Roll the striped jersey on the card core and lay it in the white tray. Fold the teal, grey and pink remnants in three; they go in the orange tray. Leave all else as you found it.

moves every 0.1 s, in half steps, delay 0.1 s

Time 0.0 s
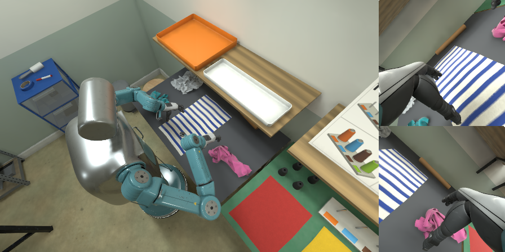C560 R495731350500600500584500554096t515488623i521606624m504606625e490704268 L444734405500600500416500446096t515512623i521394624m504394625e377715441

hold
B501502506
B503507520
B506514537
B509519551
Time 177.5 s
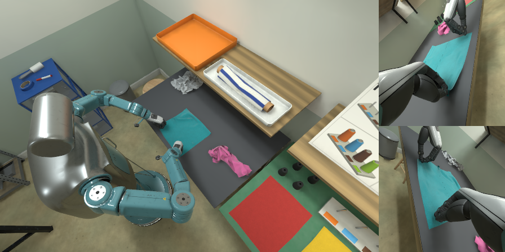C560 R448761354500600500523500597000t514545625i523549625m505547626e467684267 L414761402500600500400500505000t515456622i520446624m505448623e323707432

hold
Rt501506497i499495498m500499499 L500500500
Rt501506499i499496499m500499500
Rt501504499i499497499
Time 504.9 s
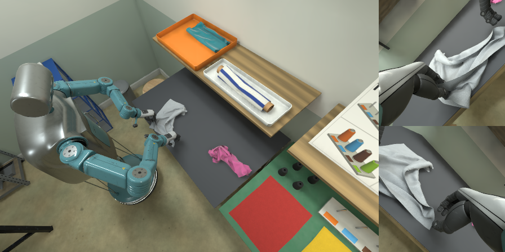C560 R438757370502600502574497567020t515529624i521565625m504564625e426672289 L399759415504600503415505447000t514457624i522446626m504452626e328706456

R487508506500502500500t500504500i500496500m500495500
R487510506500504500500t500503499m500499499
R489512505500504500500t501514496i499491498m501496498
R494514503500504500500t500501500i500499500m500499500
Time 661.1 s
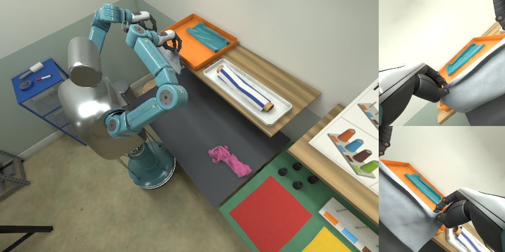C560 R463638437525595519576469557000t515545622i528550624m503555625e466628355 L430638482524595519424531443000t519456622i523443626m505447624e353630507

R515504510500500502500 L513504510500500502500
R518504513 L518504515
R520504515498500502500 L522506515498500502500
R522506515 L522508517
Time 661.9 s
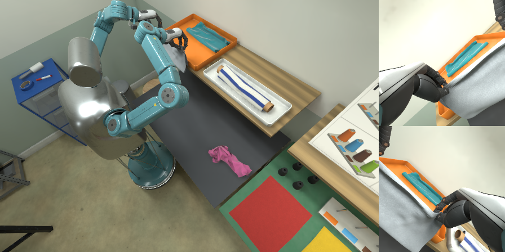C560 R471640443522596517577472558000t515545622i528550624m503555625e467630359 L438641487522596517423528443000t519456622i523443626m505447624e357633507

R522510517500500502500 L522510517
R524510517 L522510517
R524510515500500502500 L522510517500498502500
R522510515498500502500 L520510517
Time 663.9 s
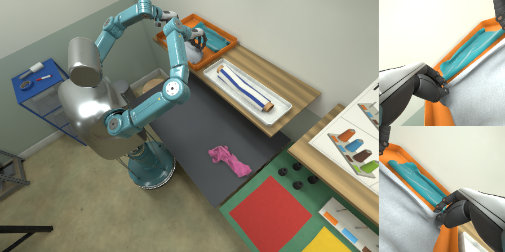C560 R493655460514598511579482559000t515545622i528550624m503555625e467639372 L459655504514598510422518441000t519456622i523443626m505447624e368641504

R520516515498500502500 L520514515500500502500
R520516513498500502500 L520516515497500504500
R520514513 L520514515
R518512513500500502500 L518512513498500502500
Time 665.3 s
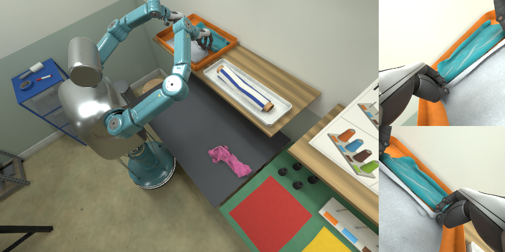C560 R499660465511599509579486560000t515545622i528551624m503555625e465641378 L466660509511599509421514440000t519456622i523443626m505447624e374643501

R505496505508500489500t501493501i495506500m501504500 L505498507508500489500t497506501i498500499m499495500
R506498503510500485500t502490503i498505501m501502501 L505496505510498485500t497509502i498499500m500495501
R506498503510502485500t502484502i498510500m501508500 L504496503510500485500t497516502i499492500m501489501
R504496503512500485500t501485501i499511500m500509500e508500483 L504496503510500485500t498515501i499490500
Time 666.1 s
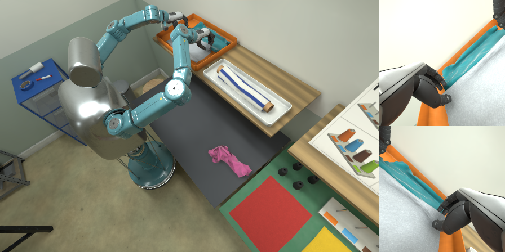C560 R502658466527594520575466556023t515528624i521566625m504565625e468643372 L468659511527594521425534444023t515473624i521434625m504435625e369646505

R513500510503500496500 L513500508503500496500t500499500
R513500510503500496500 L513498508503500496500
R511500508 L511498508
R509496507 L509496507
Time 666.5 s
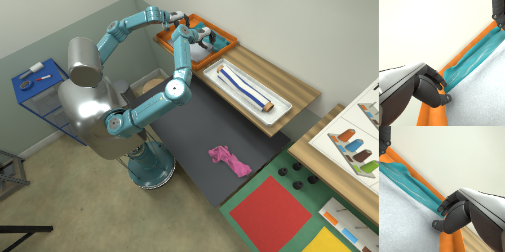C560 R504658468530593522575463555022t516528624i521566625m504565625e468643374 L471658513530593522426537444022t515472624i521435625m504435625e371646504

R505490505 L507492505
R504488503 L504488503e499486496
R502492500 L500490500e494492499
Le498494500
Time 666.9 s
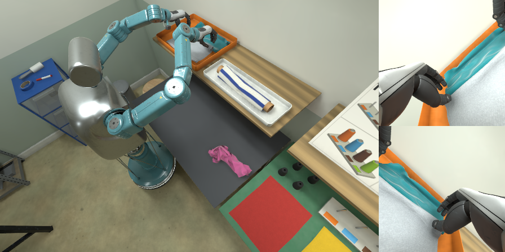C560 R506657469530593522575463555022t516528624i521566625m504565625e467642375 L472657514530593522426537444022t515472624i521435625m504435625e371644503

L500502500500500500500
L502500500
hold
R500496500 L500496500
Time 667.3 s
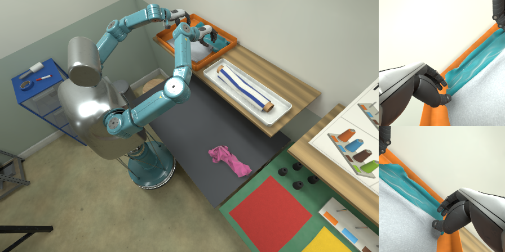C560 R506657469530593522575463555022t516528624i521566625m504565625e467642375 L472657514530593522426537444022t515472624i521435625m504435625e371644503

R500490500 L500490500
R498480500500498502500 L498482500500500502500
R496472497 L496474497497500504500
R495468495497500504500 L495468495497500504500
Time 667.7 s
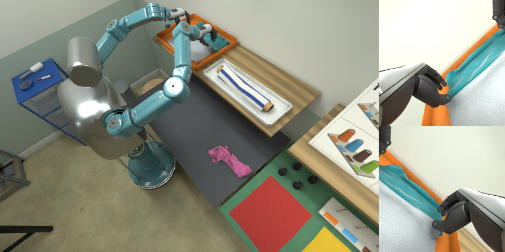C560 R505654469529593522574464556022t516528624i521566625m504565625e466641375 L472654514529593522425536444022t515472624i521435625m504435625e372642502

R493468493497500504500 L493466495497500504500
R491470491497500504500 L489468494497500504500
R487470488496500503500 L485470492497500506500
R484470486495500505500 L481472489497500506500
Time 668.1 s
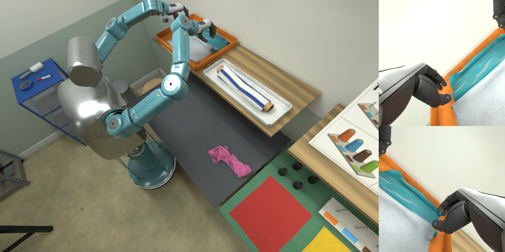C560 R504647467526594520575467557022t516528624i521566625m504565625e465637376 L470647512526594520425533443022t515472624i521435625m504435625e372638500

R482474483495500505500 L479474489497500506500
R480476481497500506500 L475474489495500505500
R477476477497500506500 L472476486495500505500
R475478474495500505500 L470480484497500504500
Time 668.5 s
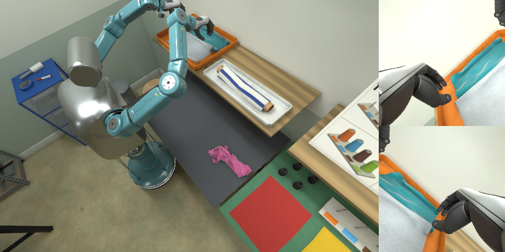C560 R500642464523596518576471558022t516528624i521566625m504565625e464634374 L465642510523596517423528443022t515472624i521435625m504435625e371635500

R475482476 L470484484497500504500
R479488479497500504500 L474488486497500504500
R484492484e498486484 L479492489497500504500
R489496488e499490492 L487494492
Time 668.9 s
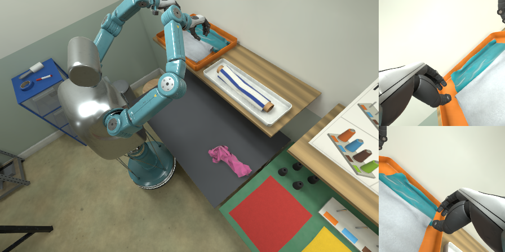C560 R495638459520597516577475558022t516528624i521566625m504565625e464631371 L459639506521597515423526442022t515472624i521435625m504435625e368634501

R495498495498500502500e498496498 L492498497
hold
R500500500500500500500
R502500500
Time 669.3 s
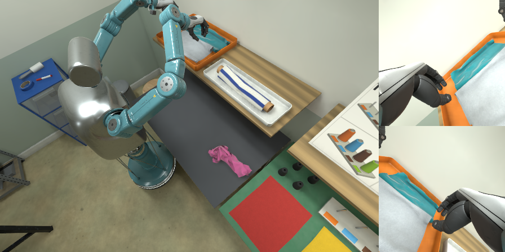C560 R494638458519597515577476559022t516528624i521566625m504565625e464631371 L458638506520597515422525442022t515472624i521435625m504435625e367633501

R500500498t500496500i500503500m500504500 L500500498t500503500i500497500m500497500
R491500495 L491500493t500504500i500496500m500496500
R482500485 L482500487e485496508
R471500476 L468498480e476496513
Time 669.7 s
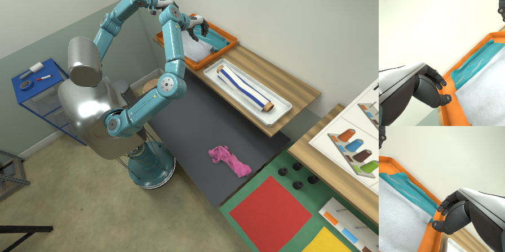C560 R493638457520597515577475558029t515525624i521568625m504569625e464631369 L457638505520597515422525442028t515474624i521432625m504432625e366633502

R462500469 L459498472e470496516
R452498463502500498500 L452498465500500500500
R449500459 L447500463500500500500
R447500459 L443500462
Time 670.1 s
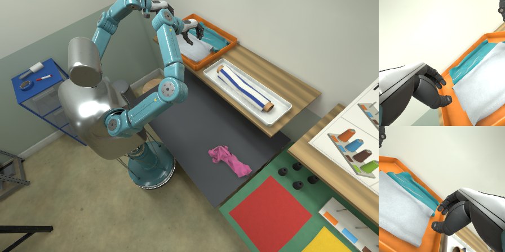C560 R484638450521596516577474558030t515524624i521569625m504569625e466631362 L448638498520597515422526442030t515476624i521431625m504431625e360633505

R447500459500500500500 L445500462500500500500
R447500459e498488469 L445500462500500500500
R449500459 L445498462500500500500
R453500461500502500500 L448498465500500500500
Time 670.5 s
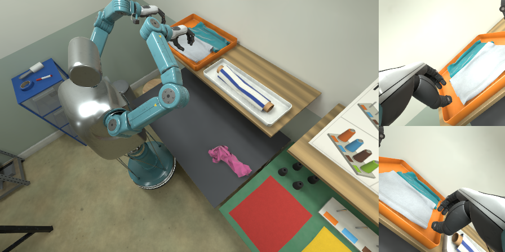C560 R473638441522596517577473558030t515524624i521569625m504569625e467629355 L436638490522596516423527442030t515476624i521431625m504431625e354632508

R458502466 L456500470e479490503
R467502473500500500500 L467500475500500500500e480484499
R476500481 L476500483e482486500
R487500490 L487500490
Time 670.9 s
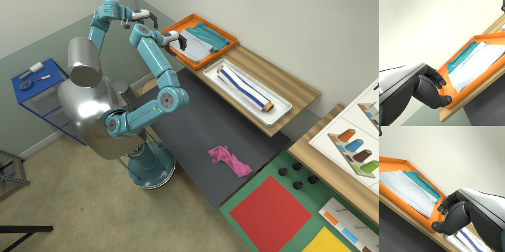C560 R465638434522596517577472557030t515524624i521569625m504569625e466628351 L427638484522596516423528442030t515476624i521431625m504431625e350629508

hold
L500500500
hold
hold
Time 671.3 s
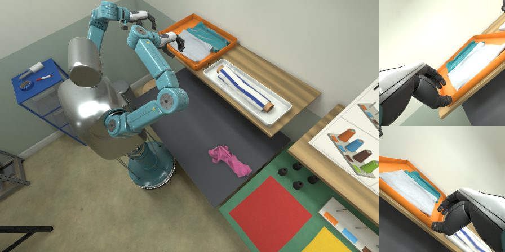C560 R464638433522596517577472557030t515524624i521569625m504569625e466628351 L426638483522596516423527442030t515476624i521431625m504431625e350629508

hold
hold
B499497500
B498491500
B496484500
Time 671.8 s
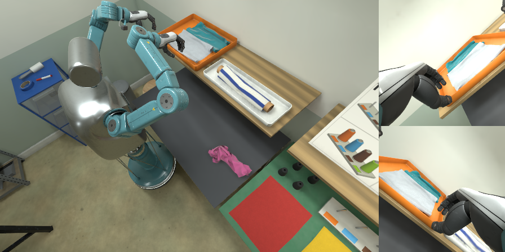C560 R464638432522596517577472558030t515524624i521569625m504569625e467628350 L427638482522596516423527442030t515476624i521431625m504431625e350629506

B495478500
B494472500
B492466500
B491460500
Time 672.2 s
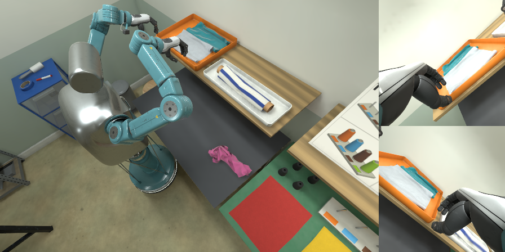C560 R470638421522596517577472557030t515524624i521569625m504569625e472628338 L432638471522596516423527442030t515476624i521431625m504431625e355629495

B490455500
B489451500
B487447500
B486442500
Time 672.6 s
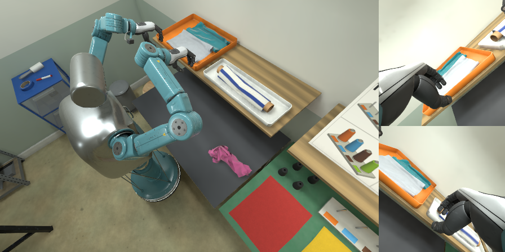C560 R479638400522596517577472557030t515524624i521569625m504569625e481628318 L441638450522596516423527442030t515476624i521431625m504431625e364629475

B486439500
B486436500
B485434500
B485432500
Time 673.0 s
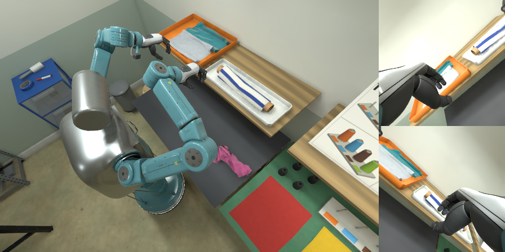C560 R491638374522596517577472557030t515524624i521569625m504569625e493628292 L453638424522596516423527442030t515476624i521431625m504431625e376629448

B484431500
B484431500
B484431500
B484432500
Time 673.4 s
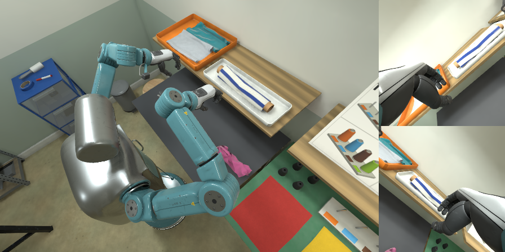C560 R503638344522596517577472557030t515524624i521569625m504569625e505628263 L466638394522596516423527442030t515476624i521431625m504431625e389629419

B485433500
B485434500
B486437500
B486440500
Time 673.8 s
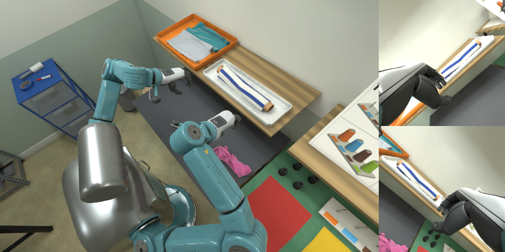C560 R516638317522596517577472557030t515524624i521569625m504569625e518628235 L478638367522596516423527442030t515476624i521431625m504431625e401629392

B487444500
B488447500
B489452500
R500500502 B490457500
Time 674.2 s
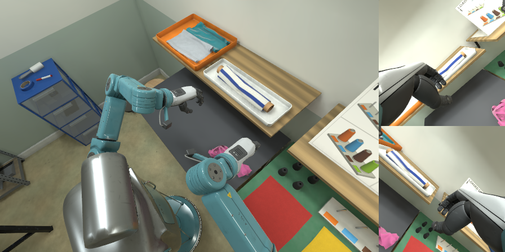C560 R525638294522596517577472557030t515524624i521569625m504569625e528628213 L488638345522596516423527442030t515476624i521431625m504431625e411629370

B492462500
B493468501
B494474500
B495480500
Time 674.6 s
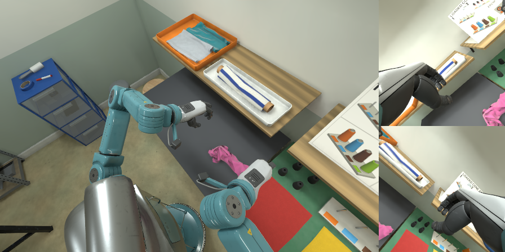C560 R532638281522596517577472557030t515524624i521569625m504569625e534628199 L494638331522596516423527442030t515476624i521431625m504431625e417629356

B497486500
B498492500
hold
hold
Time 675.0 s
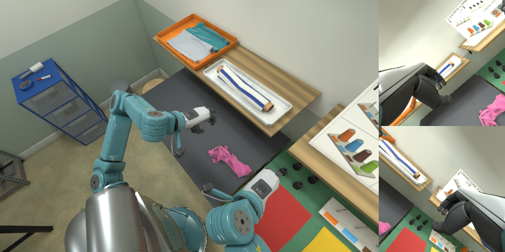C560 R533638277522596517577472557030t515524624i521569625m504569625e535628195 L495638327522596516423527442030t515476624i521431625m504431625e418629352

hold
hold
hold
R500514500 L500514500
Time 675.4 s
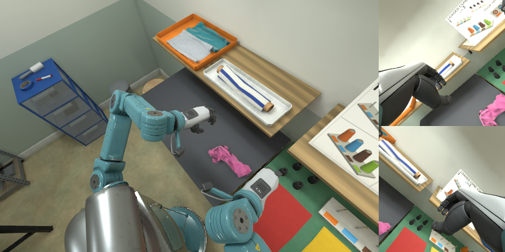C560 R533638277522596517577472557030t515524624i521569625m504569625e535628196 L495638327522596516423527442030t515476624i521431625m504431625e418629352

R497530504 L500532500
R499550506498500502500 L502552500498500502500
R499562506 L502566500
R499574506497500504500 L502578502497500504500
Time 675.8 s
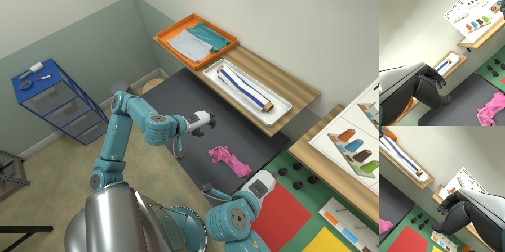C560 R533648278521596516577473558030t515524624i521569625m504569625e537633196 L495648327521597515423526442030t515476624i521431625m504431625e418634355

R497580506 L502584502
R499584508497500504500e512534500 L504586503e498534514
R499584508 L504586501498500502500
R499584506497500504500 L504584503497500504500
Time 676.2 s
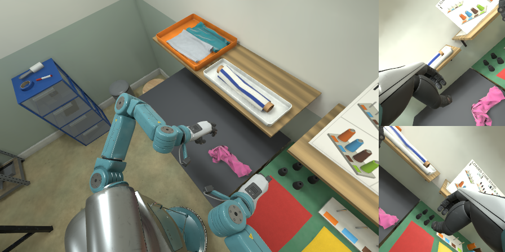C560 R532665280519597515578476558030t515524624i521569625m504569625e540640196 L496666328519597514422524442030t515476624i521431625m504431625e418642358

R501584506 L506582503497500504500
R503584506498500502500 L506580503497500504500
R503582506498500502500e508534503 L506580501
R503582506497496504500 L508578503497500504500
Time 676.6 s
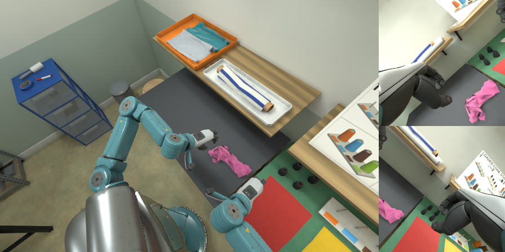C560 R533683281518598513578478558030t515524624i521569625m504569625e543649197 L497683328517598513422521441030t515476624i521431625m504431625e418651360

R503582506497494504500 L508576503497500504500
R507582509497490504500 L512576504497500504500
R513582512495488505500 L514576504497500504500e506536503
R517582512495488505500 L515574506497500506500e508530499
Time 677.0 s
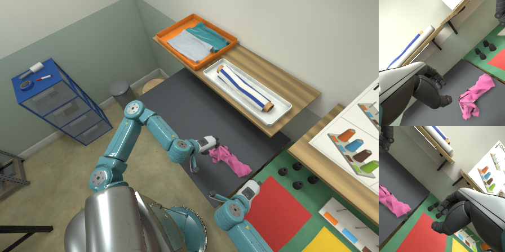C560 R534700283514598511575482564030t515524624i521569625m504569625e544658197 L499699329514598511421518441030t515476624i521431625m504431625e420660360

R518580513497488504500 L518572504497500506500e510532499
R522578515497488504500 L522570505496500503500e513534496
R524582515497488504500 L524572505496500503500e513536496
R526580518497488504500 L525568507497500504500e515532492
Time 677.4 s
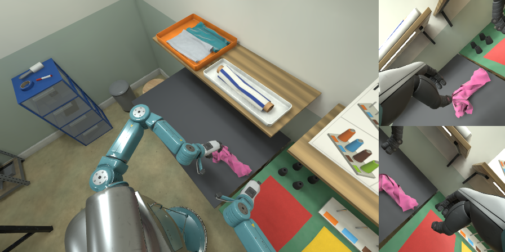C560 R538718286510599509569486571030t515524624i521569625m504569625e544667196 L504715330511599508421513440030t515476624i521431625m504431625e423667360

R528578518497488504500 L526568505497500504500
R528572518497488504500 L526560505497502504500
R526564518497490504500e497524510 L524554505497500504500
R520550513497492504500e498514512 L520540505498500502500
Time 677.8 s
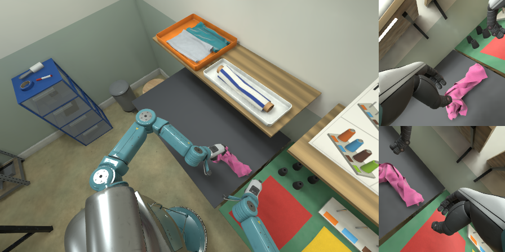C560 R544733290506600507563490577030t515524624i521569625m504569625e543674197 L509728331507600506420510440030t515476624i521431625m504431625e426673357

R515536508 L512530504
R507518505500498500500 L506514503
R502504502 L502504500500500500500
hold
